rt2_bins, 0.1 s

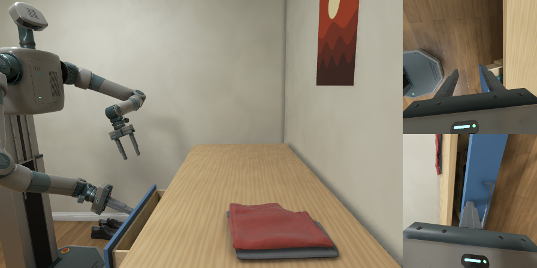R 575 -181 753, 90 2 -43, -43 -1 -90, 0. L 447 163 911, 31 0 -95, 95 1 31, 70. Base. Camera 1037 -1160 1276, -14 97 -18, 99 13 -4

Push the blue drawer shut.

0 135 128 128 128 128 128 254 128 128 128 128 128 128 115 128 128 128
